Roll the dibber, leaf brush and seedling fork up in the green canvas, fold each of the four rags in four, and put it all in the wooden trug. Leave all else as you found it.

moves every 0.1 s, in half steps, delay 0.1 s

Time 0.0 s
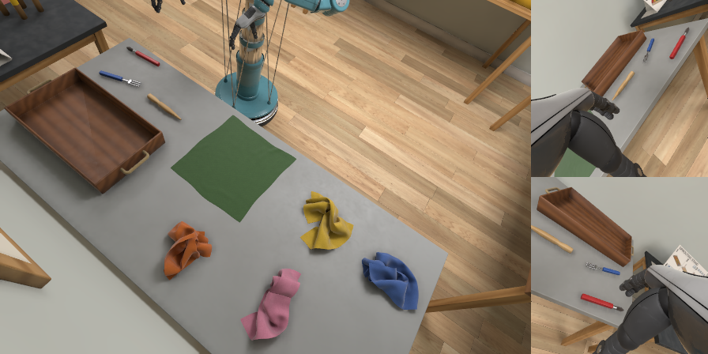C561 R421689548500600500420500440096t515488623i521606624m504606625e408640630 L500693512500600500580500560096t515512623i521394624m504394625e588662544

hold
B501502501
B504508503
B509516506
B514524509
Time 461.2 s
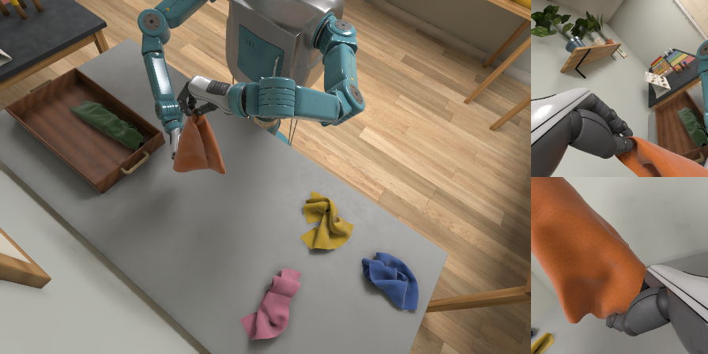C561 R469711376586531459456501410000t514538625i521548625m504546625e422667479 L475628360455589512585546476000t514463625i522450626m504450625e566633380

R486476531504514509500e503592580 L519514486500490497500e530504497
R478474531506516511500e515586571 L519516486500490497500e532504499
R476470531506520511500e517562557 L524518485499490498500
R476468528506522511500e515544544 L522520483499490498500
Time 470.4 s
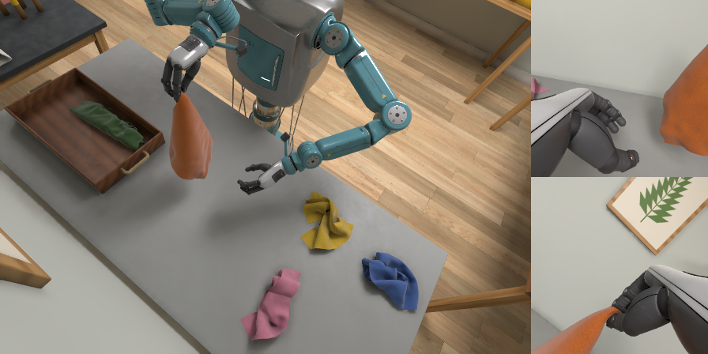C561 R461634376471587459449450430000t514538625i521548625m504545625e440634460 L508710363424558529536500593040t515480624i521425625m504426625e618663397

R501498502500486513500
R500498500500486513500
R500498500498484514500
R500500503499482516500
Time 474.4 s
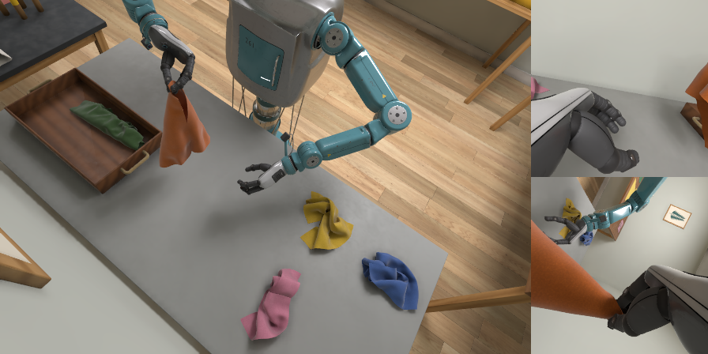C561 R461630376498534406600500498000t512538625i520546624m504547625e432593489 L508709363424558529536500593040t515480624i521425625m504426625e618663397

hold
hold
hold
hold
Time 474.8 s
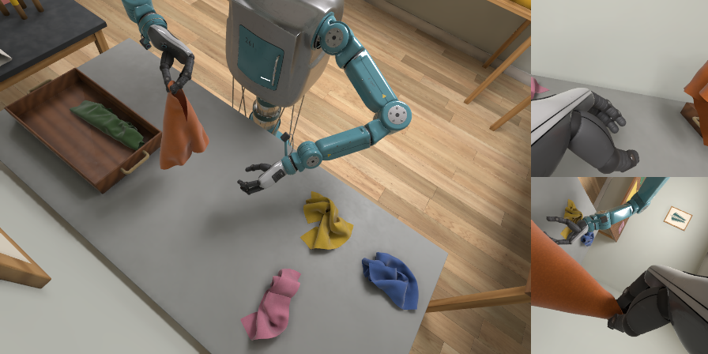C561 R461630376498534406600500498000t512538625i520546624m504547625e431593489 L508710363424558529536500593040t515480624i521425625m504426625e618663397

hold
hold
hold
hold
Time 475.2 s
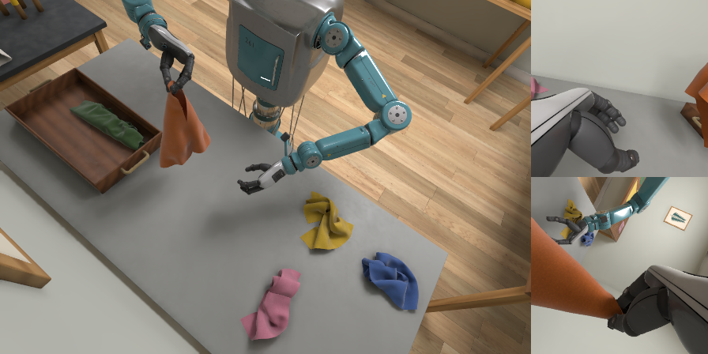C561 R461630376498534406600500498000t512538625i520546624m504547625e431593489 L508710363424558529536500593040t515480624i521425625m504426625e618663397

hold
hold
L500500500501500502500
R500496500 L496502501502498506500t500499500
R500492500 L491502502502494513500t501494500i500503500m500501500
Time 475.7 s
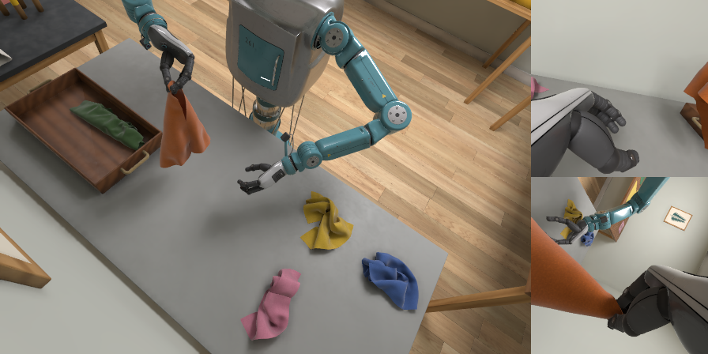C561 R461630376498534406600500498000t512538625i520546624m504547625e431593489 L508709363423557530536500593040t515480624i521425625m504426625e618663397

R501488502e497500502 L487504502503492518500t500499500i500499500m500499500
R501486502e495502504 L485502504504492519500t500495500i500503500m500502500
R500484500e498500501 L482502503505490524500t500502500i500501500
R500484500e501498502 L482504503505488526500t500497500i500502500m500501500
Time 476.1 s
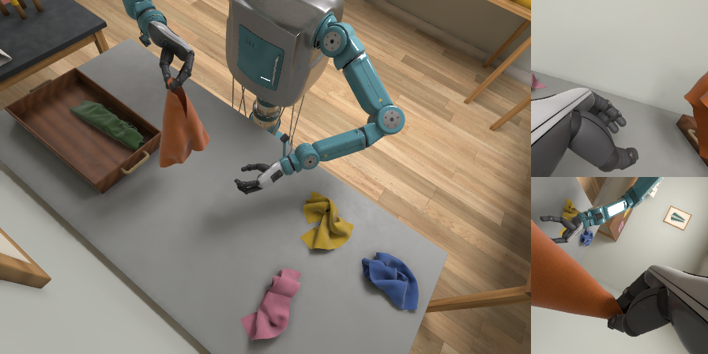C561 R461627377498534406600500498000t512538625i520546624m504547625e431593490 L505709364415546527531502595035t515477624i521427625m504426625e618671401

R502480499e501496502 L482506503506488528500t500502500m500501500
R500480500e504494502 L482506503506488528500
R500480500e506494501 L480506503506486528500
R500482500 L478506504507486530500
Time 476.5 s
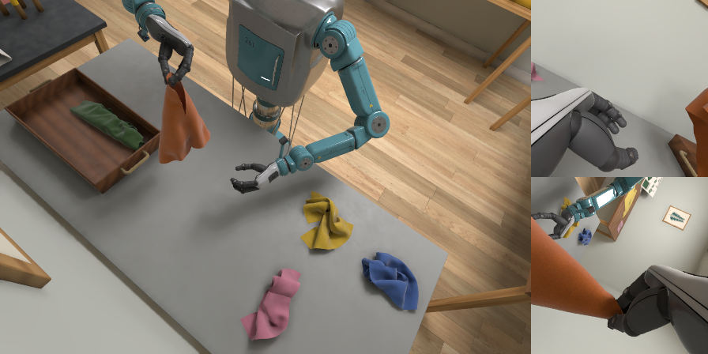C561 R461623376498534406600500498000t512538625i520546624m504547625e431592490 L501710364406527521522503597035t515478624i521428625m504428625e615686410

R500480500 L478504504506486531500
R500480500 L479504506504488529500
R500482500e501498502 L479506506506488528500
R500482500e498500501 L479506506505488526500
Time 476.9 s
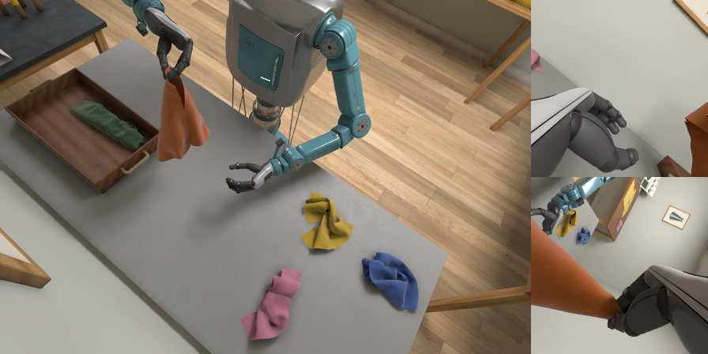C561 R461619376498534406600500498000t512538625i520546624m504547625e433590491 L496710365401506512513503599035t515478624i521428625m504428625e607701421

R498484501 L481504504505488524500
R500484500 L482504503504490522500
R502486499 L485504504504492519500
R502490499 L487502502503492518500
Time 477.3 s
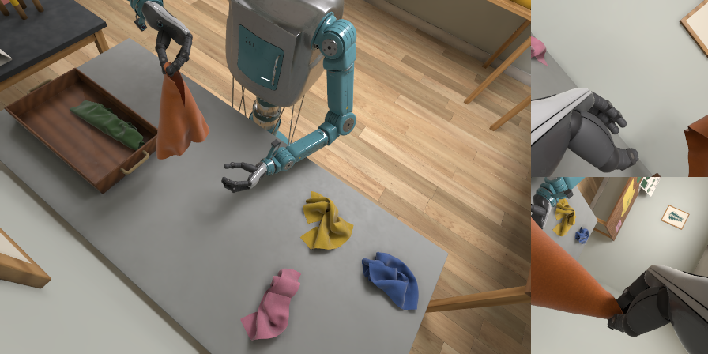C561 R461616376498534406600500498000t512538625i520546624m504547625e433590491 L493710365401489505505501600035t515478624i521428625m504428625e597709430

L491500502
hold
R500500500
hold
hold
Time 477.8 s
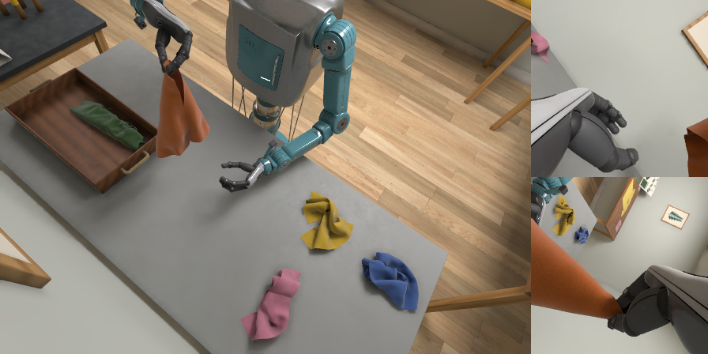C561 R461615376498534406600500498000t512538625i520546624m504547625e434589491 L491710365401483502502500600035t515478624i521428625m504428625e593712434

hold
R501500504500496500500 L497496502501506502500t500499500i500501500m500501500
R503500508500494500500 L495492506502512503500t500496500i500504500m500504500
R506500508500492500500 L493490508502516503500
R506500508500490500500 L494490509501516504500t500501500i500499500m500499500
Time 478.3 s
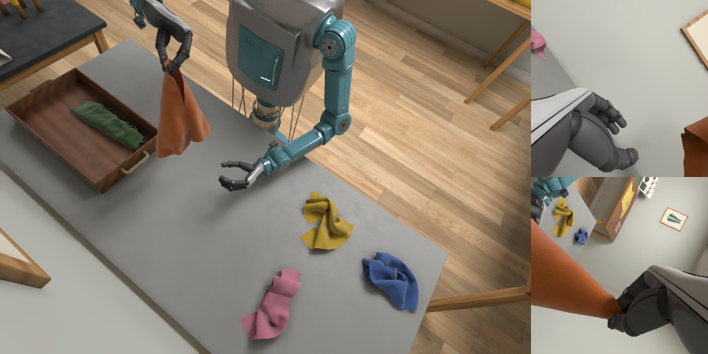C561 R462615377500534406600500500000t512538625i520546624m504547625e433590491 L491709366402482506506499600033t515477624i521429625m504429625e594710431

R506498511500490500500 L493488510501518504500t500496500i500502500m501500500
R507498512500490500500 L491488512502520503500t500499500i500501500m500501500
R508500514500488500500 L491486512502522503500t500497500m500501500
R508500514500486500500 L491484512501524504500t501493498i499505499m500503499
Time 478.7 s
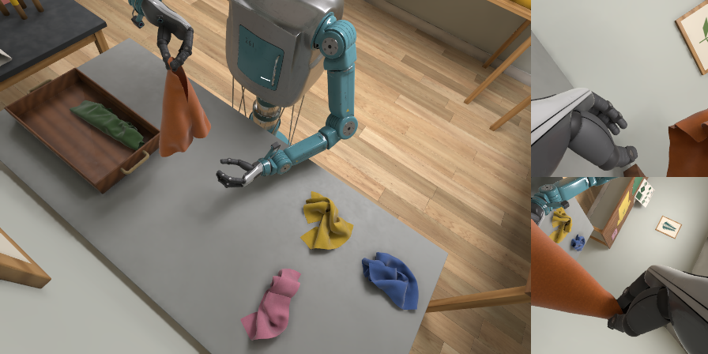C561 R463615379506534406600500507000t512538625i520545624m504547625e432590492 L489707369404479518519498598028t515474624i521432625m504430625e597706423

R508500514500486500500 L488484511502524506500t500499500i499500500m500499500
R508500514500486500500 L488484514502526506500t500496499i500502500m500501500
R508500514500486500500 L488484514502526503500t499503501i500498501m500500501
R509500516500486500500 L490482513502526503500t500499500i500501500
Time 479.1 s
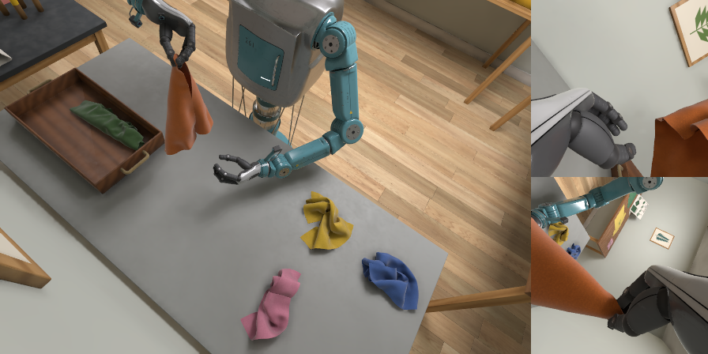C561 R465615382516534407599500517000t512538625i520545624m504547625e431591492 L487703372409475534535498594023t516471624i521433625m504431625e598699412

R511500514500486500500 L488482514502526506500t500503501i500499500e486476465
R508500514500486500500 L488484514502526506500m500501500e483480470
R508500514500488500500 L488484514502524503500
R508500514500488500500 L490484513502524503500
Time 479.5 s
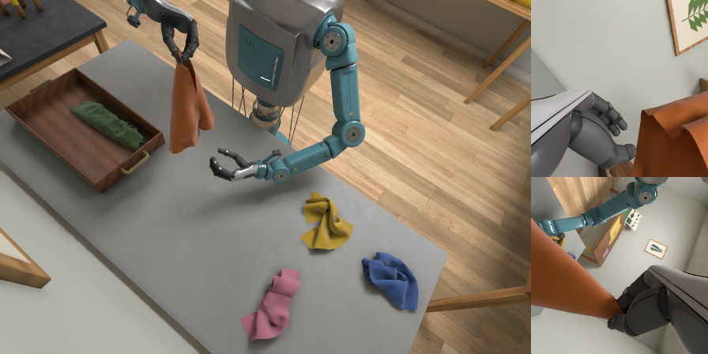C561 R467615386525534409596500526000t512538625i520545624m504547625e430593491 L485700375418471549552498585025t515473624i521433625m504432625e596694404

R510500513502488499500 L488484514501524504500
R508500511502488499500 L490486513501522504500
R507500510500488500500 L490488510502520503500
R507500510500490500500 L490490510502518503500
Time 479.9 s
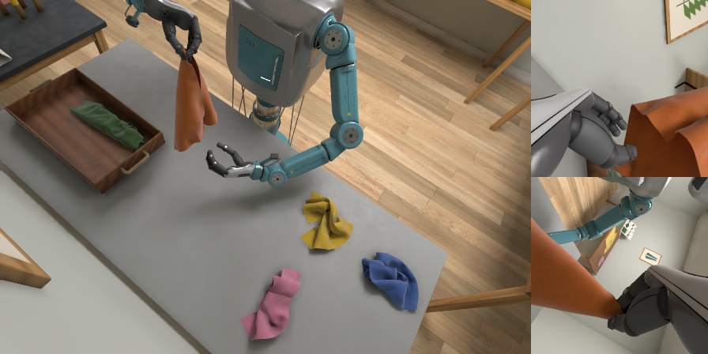C561 R469615388532534412594500534000t512538625i520545624m504547625e429594491 L483696379428468562566499576025t515473624i521433625m504433625e592690399

R506500508500492500500 L492490509501516504500
R505500506500494500500 L493492508500512503500
R504500505500496500500 L496494505501508502500
hold
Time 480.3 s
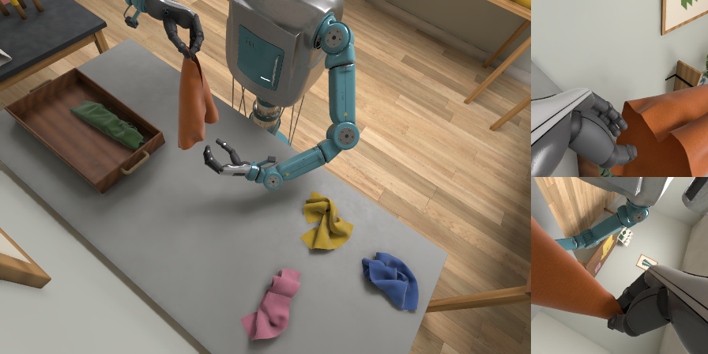C561 R471615390538534414592500540000t512538625i520545624m504547625e429594490 L481694381437466569574500568025t515473624i521433625m504433625e588688397

L498500501500500500500
L500500500
hold
hold
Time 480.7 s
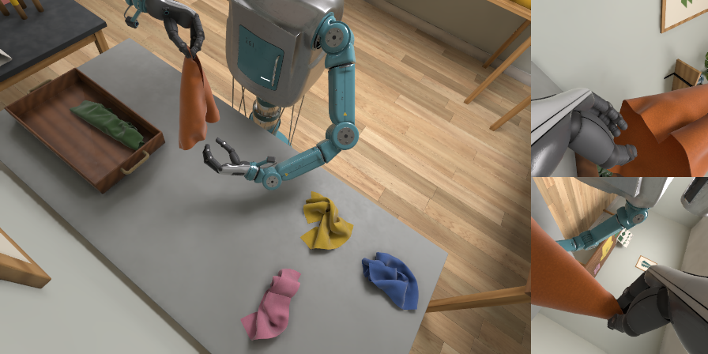C561 R471615390538534414591500540000t512538625i520545624m504547625e429594490 L481694381438465570575500566025t515473624i521433625m504433625e587688396

hold
hold
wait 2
Lt500501500m500499500
L497498502501506502500i500499500
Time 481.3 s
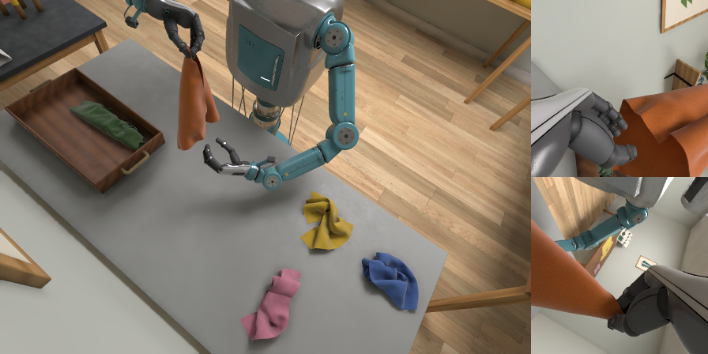C561 R471615390538534414591500540000t512538625i520545624m504547625e429594490 L481694381438465570575500567025t515473624i521433625m504433625e587688396

L495496504504512502500
L492494503504516502500t500501500
L494494505504520502500
L492494506507522502500
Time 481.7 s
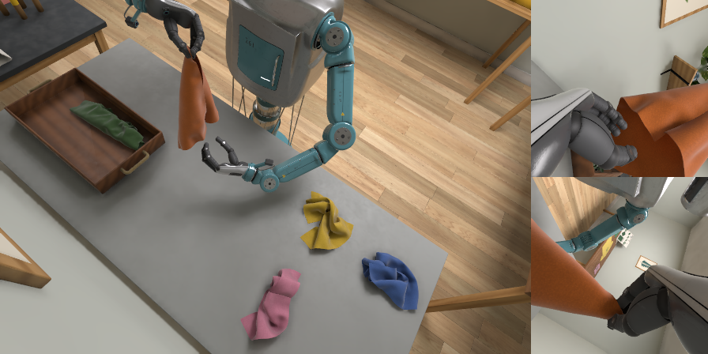C561 R471615390538534414591500540000t512538625i520545624m504547625e429594490 L481693382444463574580500560027t515474624i521432625m504432625e584687395

L490494507508524504500
L489492508508524504500
L489494508507526502500
L492494509507526502500
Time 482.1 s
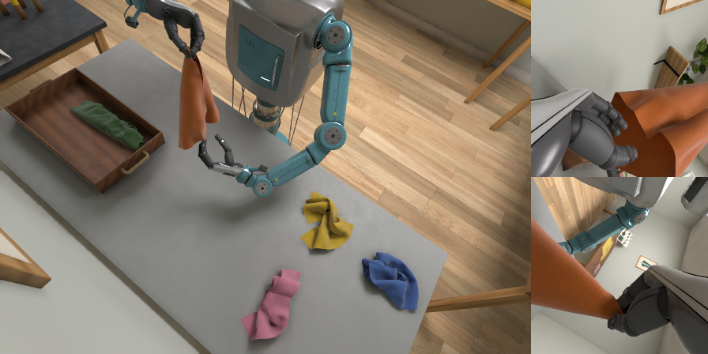C561 R471615390538534414591500540000t512538625i520545624m504547625e429594490 L479691384459457580589499545028t515475624i521432625m504432625e576686393

L492492509508524504500
L490492507508522504500
L490494507505520504500
L492496506504518502500
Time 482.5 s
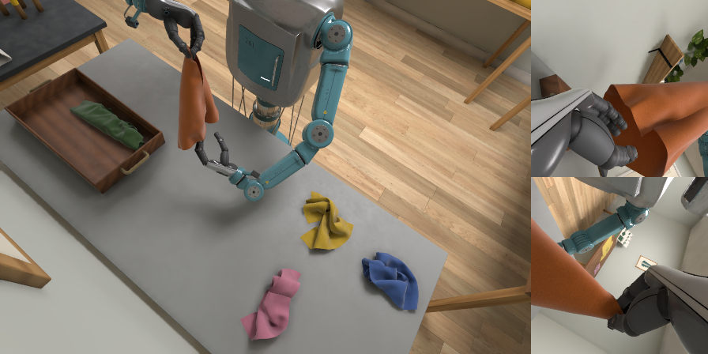C561 R471615390538534414591500540000t512538625i520545624m504547625e429594490 L478690385474452584596499529028t515475624i521432625m504432625e565685393

L494496505504516502500
hold
hold
L501500502
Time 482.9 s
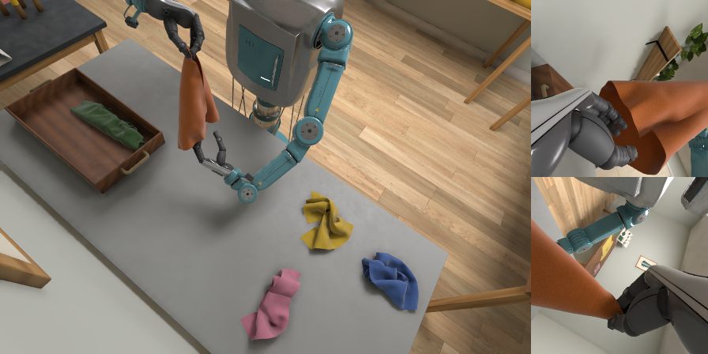C561 R471615390538534414591500540000t512538625i520545624m504547625e429594490 L477689386482450585598500521028t515475624i521432625m504432625e556684394

hold
L500500500
hold
hold
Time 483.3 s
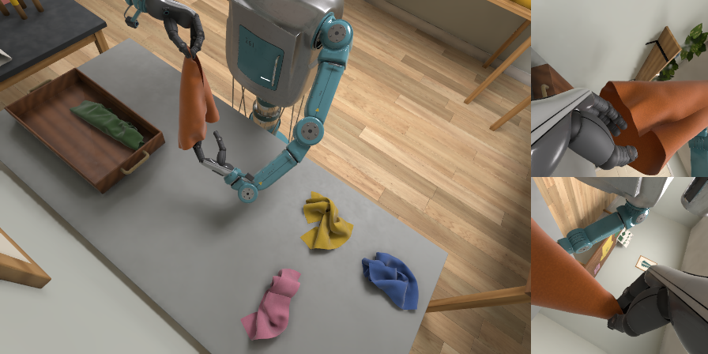C561 R471615390538534414591500540000t512538625i520545624m504547625e429594490 L477689386482450585598500521028t515475624i521432625m504432625e557684394

hold
hold
L497494502
L494490505
L494484505
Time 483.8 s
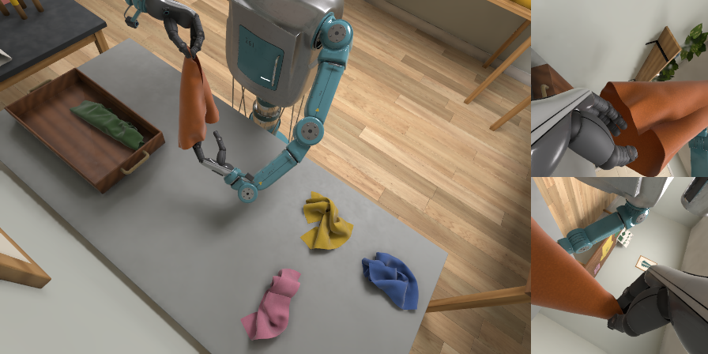C561 R471615390538534414591500540000t512538625i520545624m504547625e429594490 L477689387482450585598500521028t515475624i521432625m504432625e557684394

L495482504
L497480502
L498478501
L500478500
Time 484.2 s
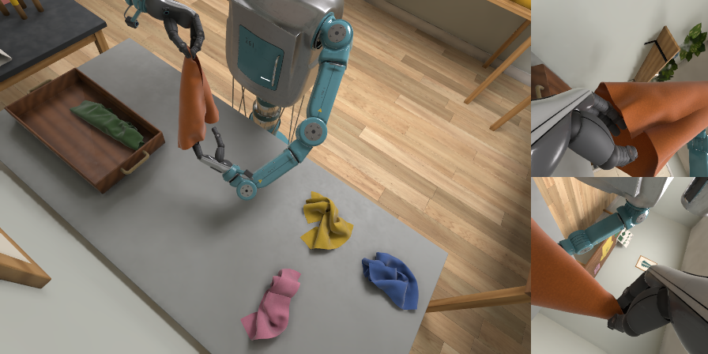C561 R471615390538534414591500540000t512538625i520545624m504547625e429594490 L476685387482450585598500521028t515475624i521432625m504432625e559683393

L500480500
L500482500
L500484500
hold
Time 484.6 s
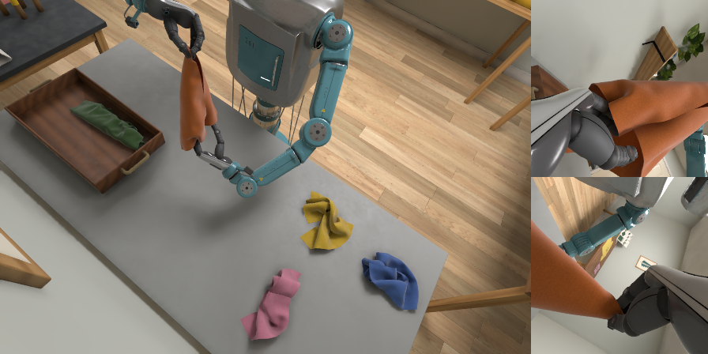C561 R471615390538534414591500540000t512538625i520545624m504547625e429594490 L476681387482450585598500521028t515475624i521432625m504432625e562681391

hold
L500500500
hold
hold
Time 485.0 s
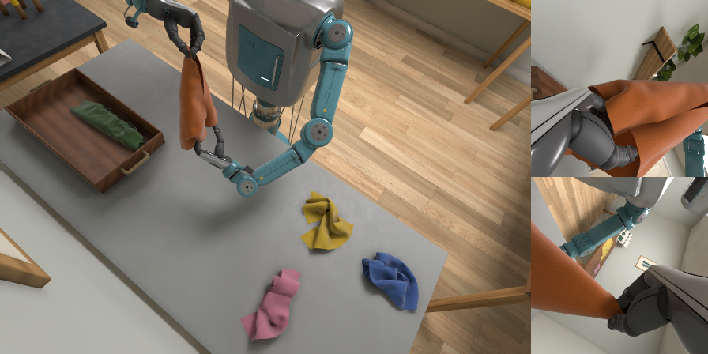C561 R471615390538534414591500540000t512538625i520545624m504547625e429594490 L476680387482450585598500521028t515475624i521432625m504432625e563681391

Lt500497500i500501500m500502500
Lt500495500i500504500m500505500
Lt500495500
Lt500495500i500504500m500505500
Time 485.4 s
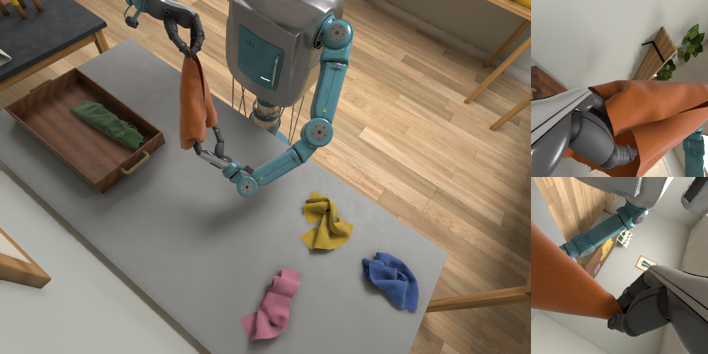C561 R471615390538534414591500540000t512538625i520545624m504547625e429594490 L476680387482450585598500521024t515473624i521433625m504434625e563681391

Lt500496500i500504500m500505500
Lt500496500i500504500m500505500
Lt500496500i500504500m500505500
Lt500496500i500504500m500505500
